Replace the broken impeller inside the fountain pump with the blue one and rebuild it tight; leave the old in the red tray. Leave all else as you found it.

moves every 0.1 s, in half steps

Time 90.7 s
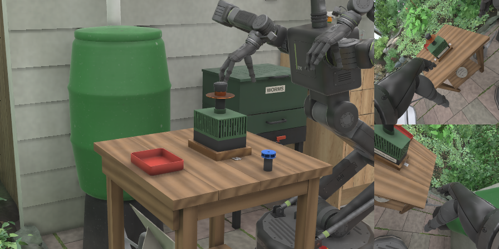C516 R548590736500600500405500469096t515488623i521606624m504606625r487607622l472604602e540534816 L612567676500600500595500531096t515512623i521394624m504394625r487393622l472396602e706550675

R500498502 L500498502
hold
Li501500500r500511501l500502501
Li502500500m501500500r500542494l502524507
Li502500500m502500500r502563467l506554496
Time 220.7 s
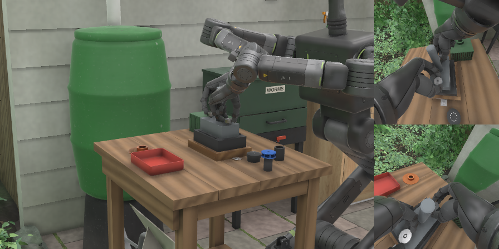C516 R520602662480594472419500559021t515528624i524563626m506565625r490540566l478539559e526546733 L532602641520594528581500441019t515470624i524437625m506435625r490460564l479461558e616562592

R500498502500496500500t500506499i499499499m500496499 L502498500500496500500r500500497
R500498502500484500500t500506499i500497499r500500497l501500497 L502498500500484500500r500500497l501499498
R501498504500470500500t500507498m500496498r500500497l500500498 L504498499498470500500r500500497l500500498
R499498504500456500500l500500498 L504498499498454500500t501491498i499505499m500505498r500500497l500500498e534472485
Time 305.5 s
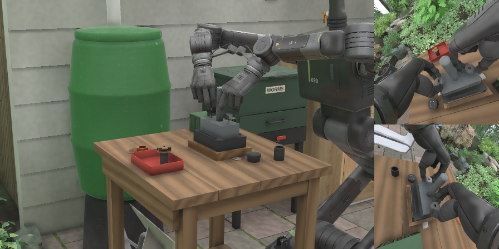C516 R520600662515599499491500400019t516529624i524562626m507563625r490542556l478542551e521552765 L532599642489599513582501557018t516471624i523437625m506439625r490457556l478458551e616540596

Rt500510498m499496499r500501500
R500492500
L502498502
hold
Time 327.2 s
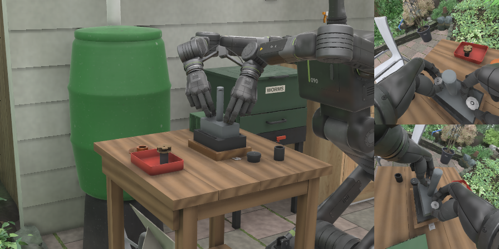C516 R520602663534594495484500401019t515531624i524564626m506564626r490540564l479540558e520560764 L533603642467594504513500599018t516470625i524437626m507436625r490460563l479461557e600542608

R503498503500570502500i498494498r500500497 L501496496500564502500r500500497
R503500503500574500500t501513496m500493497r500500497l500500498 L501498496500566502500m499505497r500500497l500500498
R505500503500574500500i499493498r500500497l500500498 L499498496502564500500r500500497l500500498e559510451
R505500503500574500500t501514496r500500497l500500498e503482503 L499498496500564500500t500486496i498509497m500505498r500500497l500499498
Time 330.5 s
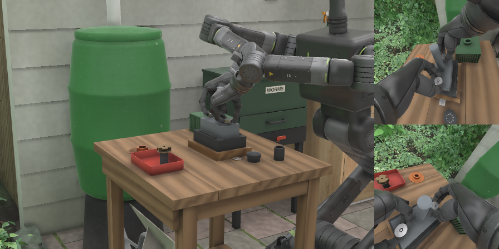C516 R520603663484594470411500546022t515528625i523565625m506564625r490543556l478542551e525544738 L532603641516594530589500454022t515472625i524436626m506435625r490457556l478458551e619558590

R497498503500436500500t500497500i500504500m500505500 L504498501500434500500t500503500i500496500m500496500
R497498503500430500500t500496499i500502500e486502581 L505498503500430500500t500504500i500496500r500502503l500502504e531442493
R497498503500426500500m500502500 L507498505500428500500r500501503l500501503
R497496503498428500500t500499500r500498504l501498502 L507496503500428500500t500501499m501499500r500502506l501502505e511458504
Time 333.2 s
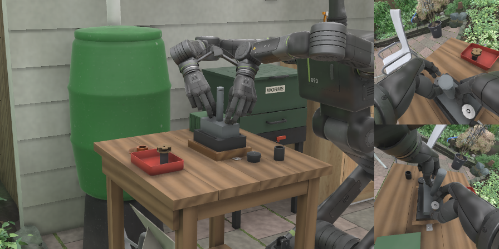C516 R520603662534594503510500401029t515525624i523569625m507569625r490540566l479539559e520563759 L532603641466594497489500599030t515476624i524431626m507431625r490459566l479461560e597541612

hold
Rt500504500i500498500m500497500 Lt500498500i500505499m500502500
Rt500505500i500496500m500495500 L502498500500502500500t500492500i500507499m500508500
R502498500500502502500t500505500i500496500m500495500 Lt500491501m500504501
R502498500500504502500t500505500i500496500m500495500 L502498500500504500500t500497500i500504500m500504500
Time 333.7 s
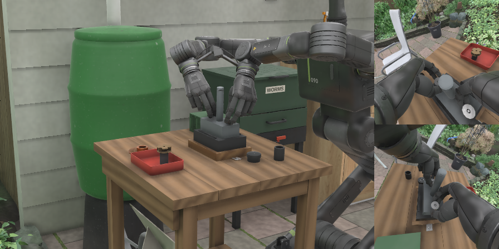C516 R520603662534594503510500401022t515528625i523565625m507565625r490540566l479539559e520563759 L532603641466594497490500600020t515472625i524437625m507435625r490459566l479461560e597541612

R502498500500512500500t500499500i500496500m499500500 L502498500500512502500i499501500m500502499
R502498502500522500500i500496500 L502500498500522502500t501491497i499504499m499505498r500500498l500500498
R502498502500540500500t500507499i500499500m500497499 L502498498500538500500t502485495i498506498m499507497r500500497e527492474
R503498503500554502500t501513497i499497499m500494498r500501498l500501498 L503498495500554500500t501484495i499507498m500508497l501500497
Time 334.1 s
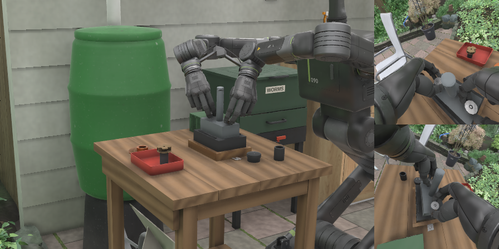C516 R520603662534594499495500400021t515528625i524563626m506564625r490540566l479539559e520561763 L532603641466594502505500600018t516470624i523438625m506436625r490459564l479461558e600540609

R503498503500566502500r500500497l501500497 L503498495500566500500t500483495i499507498m500508497r500500497
R503498503500572500500t502513496i499495498m500494498r500500497l501501497e508450535 L503498493500572500500t499489497i500505499m500506498r500500497l501500497e564504444
R503498503500576500500i499494498r500500497l501501497 L501498494500576500500t499487496m500507498r500500497
R505498503500576500500r500500497e505472513 L499496494500576502500t499485496i499506498m500508498r500500497l500500498
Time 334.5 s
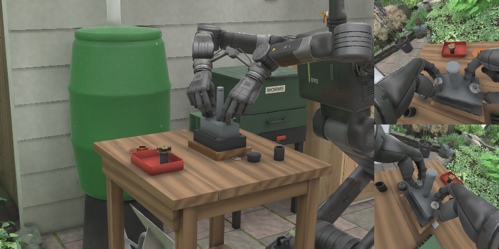C516 R520603663529594483450500413018t515530624i524563625m506564625r490540562l479540556e521552770 L532603641471594517550500586018t516470624i524438625m506437625r490460560l479461555e612540598

R505498503500576500500m500493498r500500497l500500498 L499498496500576502500t499484495i498507498m500508497l500500498
R504498501500580498500r500500497l500500498 L499498496500578500500r500499497l500500498e563512460
R504498501500582500500t502513497m499492497l500500498 L499498496502582500500l500499498
R504496501498582500500t502512497r500501497l500501498 L499498496502582500500
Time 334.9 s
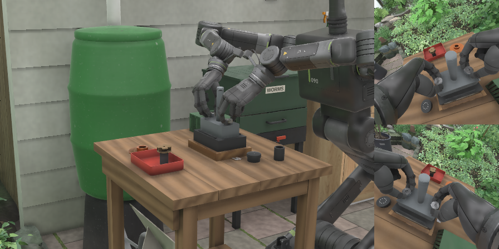C516 R520603663517594471413500450018t514530624i523563625m507564625r490540559l479540553e521550767 L532603641484594529587500549017t516470624i523438625m506437625r491459557l479460552e623543591

R504496501498580500500t502515496 L497498497502580500500t498484495r499499499l500499499
R504496501500576500500t502513496m500494497l500501499 L498498498500574500500
R504496501500576500500t502515495m500493497r499501499l500501499e506486415 L498498498500572502500
R506496499500576500500t502514496e513478409 L498498498500574502500r500499499l500499499e483566496
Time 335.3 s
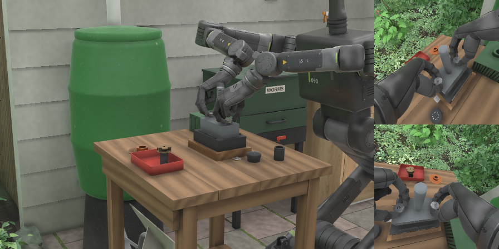C516 R520603663500594466400500501018t515530624i523562625m506563625r490541557l478542551e521549753 L532603641501594533600500499017t516470624i523438625m506436625r490458556l478459552e626549588

R504496499500574500500r500502499 L498498498502574500500
R504496499500570500500t503515496e519490416 L498498498502572500500
R504496501500560500500t503517495i499494498m500492497 L498498500502562500500
R502496502500548500500t503518495m500491497 L498498502502548500500
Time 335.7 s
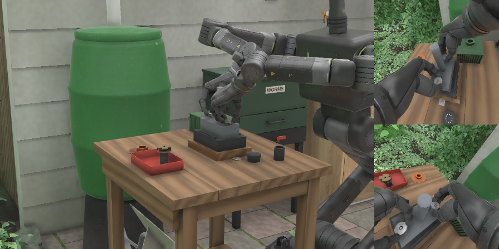C516 R520603662484594469411500546018t514530624i523562625m506563625r490543556l478542551e525546738 L532603641515594530589500453017t516470624i523438625m506436625r490457556l478458551e619559590

R502496502500532500500t503513497i500496499m500493498r499500500 L500498502502532500500t497485495
R502496502500516500500 L500498502500516500500
Rm499493497
hold
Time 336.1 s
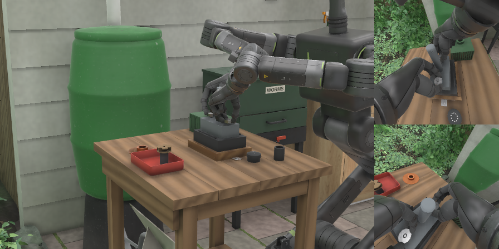C516 R520603662480594472419500559018t515530624i524562625m506563626r490543556l478542551e526547733 L532603641519594528581501441017t515470624i523438625m506436625r490457556l478458551e616562592

R500498502500500500500
hold
hold
Rt501508498i499498499m500496498 Lt498491497i500504498m500505498
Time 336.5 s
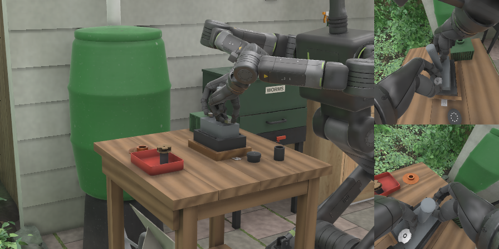C516 R520603662480594472419500559018t515530625i524562625m506563625r490543556l478542551e526547733 L532603641519594528581501441017t515469624i523438625m506436625r490457556l478458551e616562592

R500496502500498500500t500501500i500499500m500499500 L502498500500496498500t500498500i500501500m500501500
R500496502500488500500t500499500i500501500m500501500 L502498500500488498500t500501500i500499500m500499500
R500496502500476500500t500499500i500502500m500502500 L502498500500476498500t500501500i499499500m500499500
R498498502500460500500t500499500i500503500m500502500 L504498499500460498500t500502500i499498500m500498500
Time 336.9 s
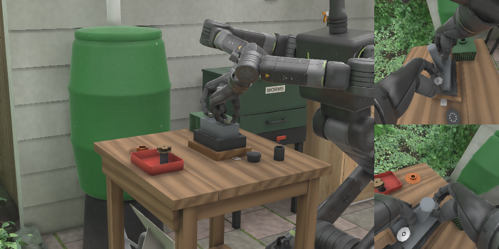C516 R520603662482594471415500552022t515527625i524564625m506565625r490543556l478542551e525547736 L532603641518594529585500448021t516471624i524436626m506434625r490457556l478458551e617561591

R498498502500446500500t500498500i500503500m500503500e486492558 L504498499500446500500t500502500i499498500m500498500e539470481
R497498505500436500500t500496500i500504500m500503500 L506498501500434500500t500503500i500497500m500497500
R497498505500430500500 L507496503500430500500m500498500
R497498505500428500500t500499500r500499502l500499501e488508586 L505496505500428500500i500499500
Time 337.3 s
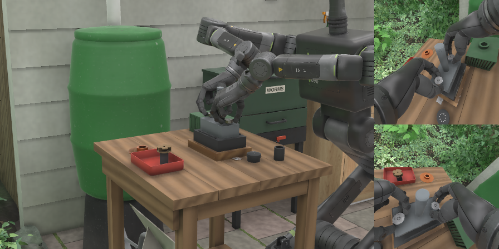C516 R520603662495594467401499514029t515524625i524568625m506568625r490543556l478542551e522546749 L532603640505594533599500486027t515474624i523432626m506431625r490457556l478458551e625553588

R497498503500428500500m500501500r500498506l501498505 L505498505502428500500i500499500r500501502l500501501e511464502
R498498502500426500500r500499504l500499504 L505498503502426500500r500501504l500501503e497484505
R498498500500422498500l501499505 L504498501500422500500r500503505l501502506
R498498498500420498500r501498504l501499504 L503498503500418500500r500501506
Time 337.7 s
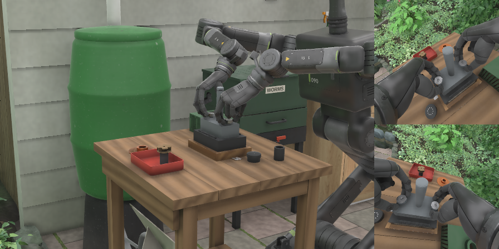C516 R520603662512594469407500463029t515524625i524569625m506569625r490541561l478540556e521549764 L533603641488594532593499535028t515474624i523432626m506431625r490459560l478460554e626548588

R496498499500420498500e502512549 L503496503500418502500l501501504
R498500498500420500500r500499503l500500502 L503496503500418502500r500499503
R498498498500422500500r500500502l500500501 L503496503498422500500r500500502l500500502e433482543
R497498497498424500500r500501501 L503498505500424498500r500500502
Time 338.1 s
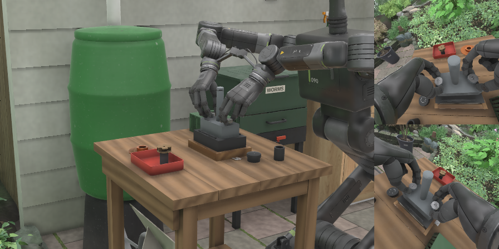C516 R520603662526594479434501425029t515524625i524569625m506568625r490539565l479539559e521551771 L533603641474594523566500575028t515475624i523431626m506431625r490459564l479461558e616545594

R497498497498424500500m501501500r500501501 L503498503500424498500l500500501
R501498496500424500500 L503500505500424500500e431484560
R503498497500430500500 L503498505500430500500
R505496497498438500500 L503496503500438500500e447490556
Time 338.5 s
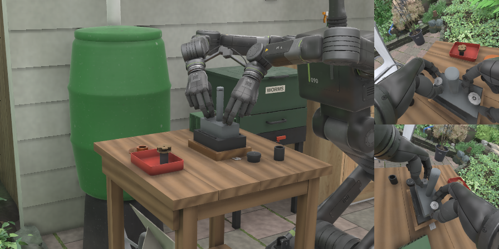C516 R519603662534594495484501401030t515524625i524569625m507569625r490540566l479539559e520559765 L532603641465594505516500599028t515475624i523431626m506431625r490459565l479461559e603543605

R505496497498450500500m499500500 L503498503500452498500
R505496497500464500500 L502498502500466498500
R504500499 L502500502500482500500
hold
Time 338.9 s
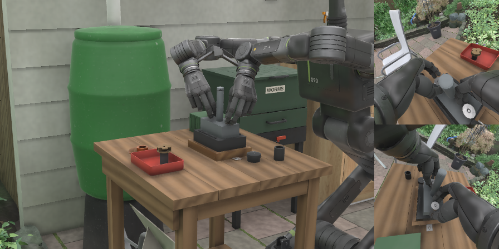C516 R520603662534594504511500401030t515524625i524569625m506569625r490540566l479539559e520562758 L532603641466594496490500599028t515475624i523431626m506431625r490459566l479461559e597543612

hold
R502498502t500503499i500499500 Lt500499500i500502500m500501500
R502498502t500507499i500495500m500496500 Lt500496500i500506500m500505500
R502498502 L502498500502502500500i500506500
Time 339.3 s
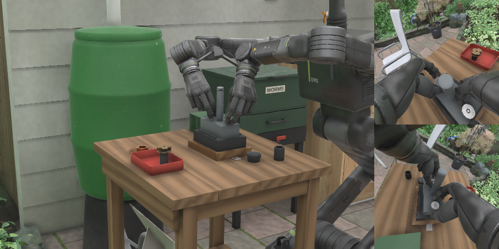C516 R520603662534594504510500401025t515527624i524567625m506568625r490540566l479539559e520562759 L532603641466594496490500599025t515473624i523434626m506433625r490459566l479461559e597543612

R502498502500504500500i500495500m500496500 L502498500502504500500t500496500i500506500m500505500
R502498502500512500500t500498500i500495500m500495500 L502498500500512500500t499500500i500502500m500501500
R502498502500524502500t501503499i499499499m500499499 L502498500500524500500t500494498i500504498m500503498
R503498503500540502500t501510497i499497498m500496498r500500498l500500498e501480535 L504498499500540500500t501488496i499507497m500506497r500500497l501500498
